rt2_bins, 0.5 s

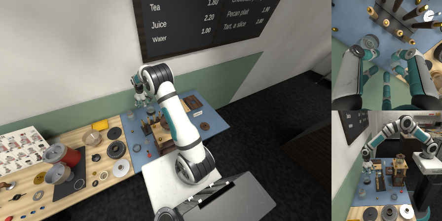R 681 64 235, -1 -1 -100, 24 97 -1, 50, tips 0 -39 145, 29 -9 143, 17 24 143, -18 24 143, -29 -9 143. Base. Head -25 52. Camera 12 155 972, 56 -26 -79, -42 -91 0

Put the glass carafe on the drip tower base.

0 170 203 89 129 128 116 147 128 124 130 137 125 132 133 135 132 123 135 132 119 125 132 128 128 128 128 128
